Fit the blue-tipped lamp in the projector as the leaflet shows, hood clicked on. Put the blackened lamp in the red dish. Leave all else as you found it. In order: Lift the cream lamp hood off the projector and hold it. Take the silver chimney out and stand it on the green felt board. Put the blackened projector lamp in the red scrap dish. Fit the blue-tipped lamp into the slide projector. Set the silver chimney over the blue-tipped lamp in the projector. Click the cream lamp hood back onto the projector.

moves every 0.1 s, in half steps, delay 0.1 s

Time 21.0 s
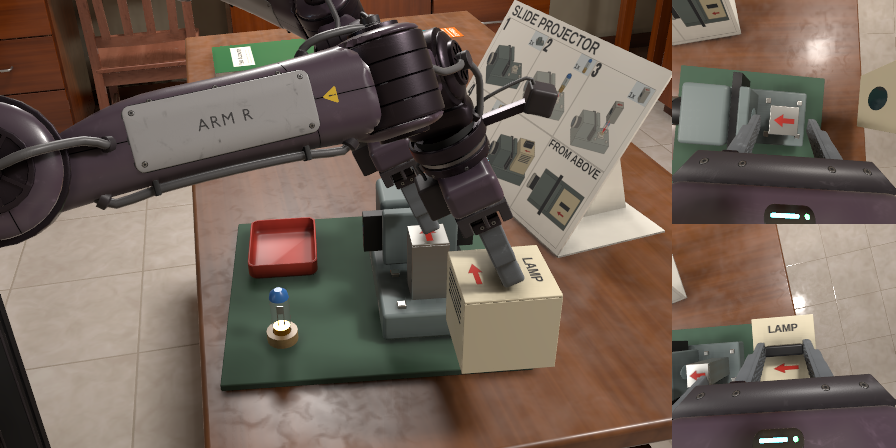C532 R538610406541591502504500400049e440557361 L524621450539592501504500400062e446555517

hold
R498498500 L504520502
L510542501500500502500
L510552501e512498482
L504552500
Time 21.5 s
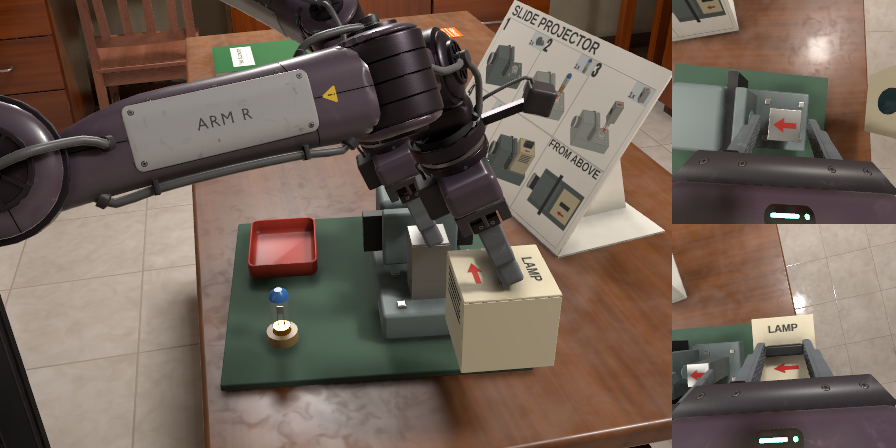C532 R538610406541591502504500400049e440557362 L525627450539592501504500400062e448554516

L498540502
L498522502500500498500
L496510500
hold
hold
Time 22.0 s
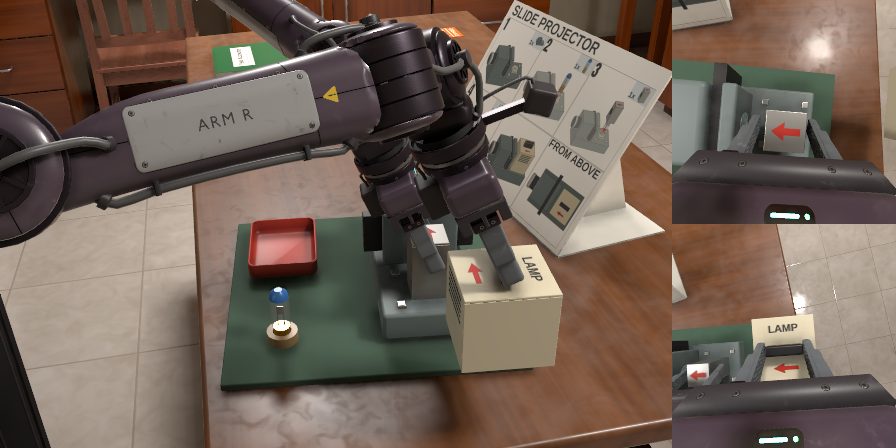C532 R538610406541591502504500400049e440557362 L526636450539592502504500400062e449554514

L498498502500500500495
hold
hold
L498498500
L498498500500500500495
hold
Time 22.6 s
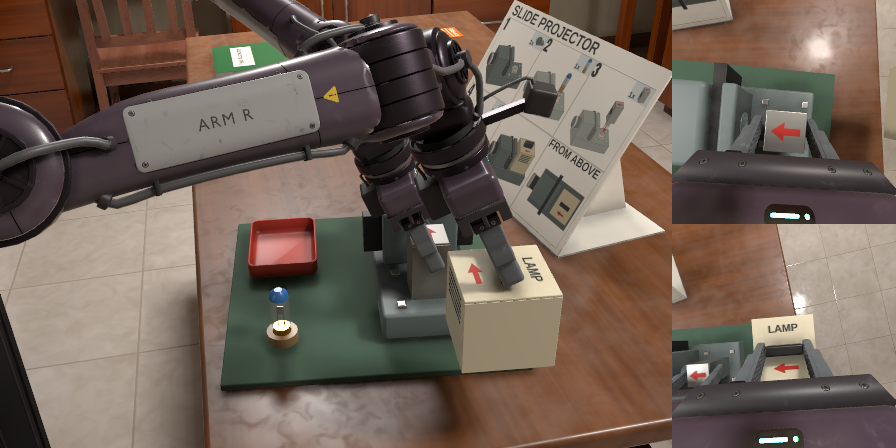C532 R538610406541591502504500400049e440557362 L526636450539592502504500400052e449554514

L498498502500500500495
hold
L498498500500500500495
hold
hold
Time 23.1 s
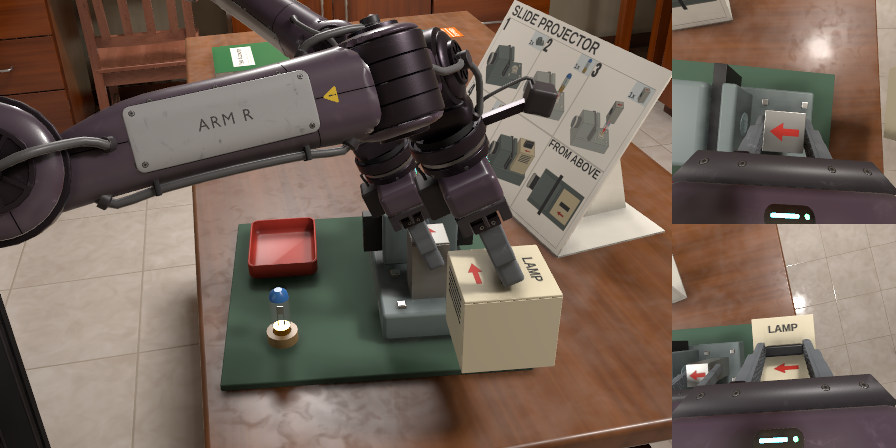C532 R538610406541591502504500400049e440557362 L526636450539592502504500400046e449554513

hold
L496484502500500498495
L496464502
L498440500
L496422502
L488410503500500502500
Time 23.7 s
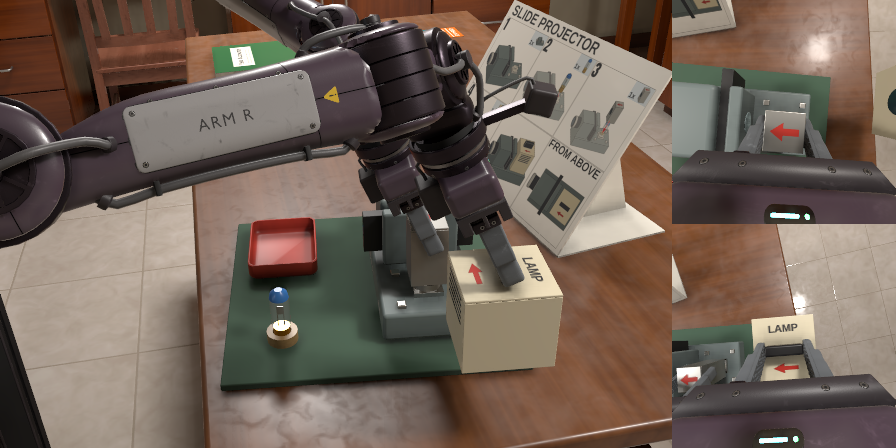C532 R538610406541591502504500400049e440557362 L526628450539592502504500400046e448554515

L474414505
L443450513
L412490520
L396516524
L402530522e454494558
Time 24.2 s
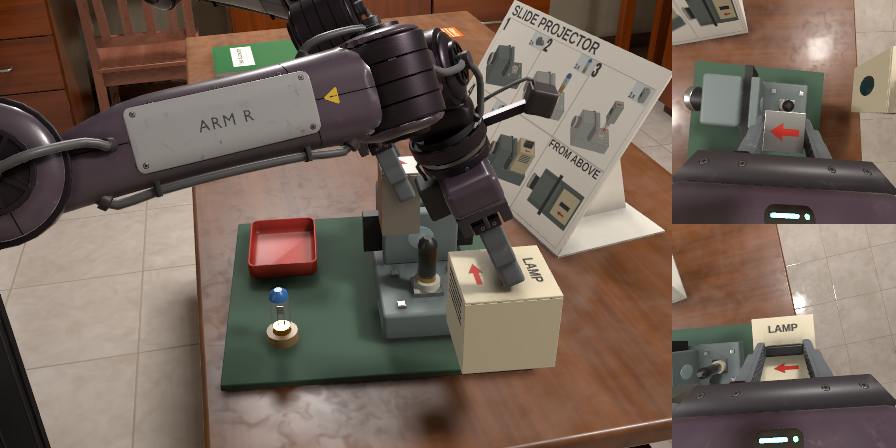C532 R538610405541591502504500400049e440557362 L514612453539592502504500400046e438558520

R498498502 L425558515
L451582508
L477586507
L492576503
L496554500
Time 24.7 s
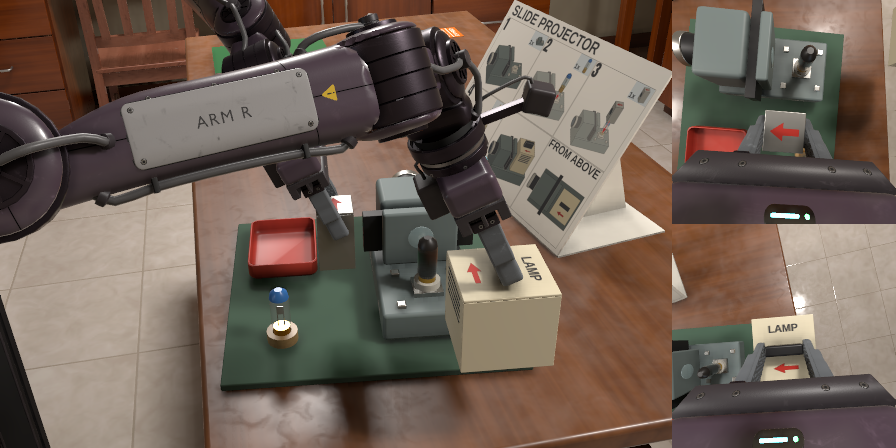C532 R538610406541591502504500400049e441557362 L497629457539592502504501400046e437554532

L496532500
L496512500
L496502500
hold
hold
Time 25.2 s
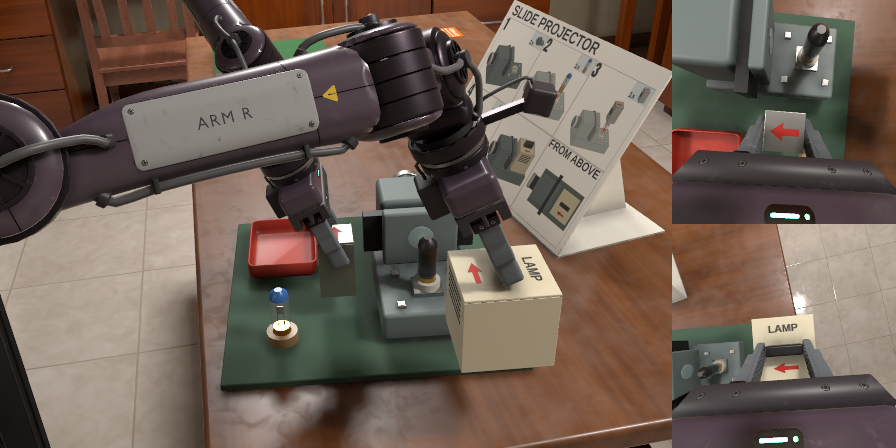C532 R538610406541591502504500400049e440557361 L497638457539592502504500400046e439553531

hold
hold
L498512500
L498528500
L498532500
